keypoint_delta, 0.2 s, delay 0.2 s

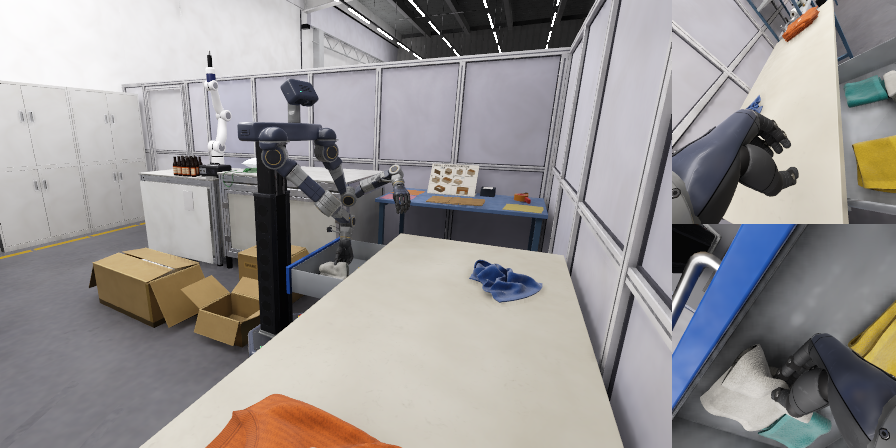R 7 644 1658, -36 47 -81, 30 88 37, 1, tips 14 30 124, 21 46 124, 4 47 126, -12 47 122, -28 49 109. L 321 393 1780, 3 97 -23, -1 23 97, 28, tips 15 -25 124, 21 -68 126, 4 -68 125, -13 -68 122, -27 -70 109. Base. Camera 1346, 0 25 97, 100 -1 0

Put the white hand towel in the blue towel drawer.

R508476518505514505503505503t505537482i497481490m501490494r500500500l500500500 L500500500500499496500501505t500500500i500500500m500499501r500500500l500500500 B500500500
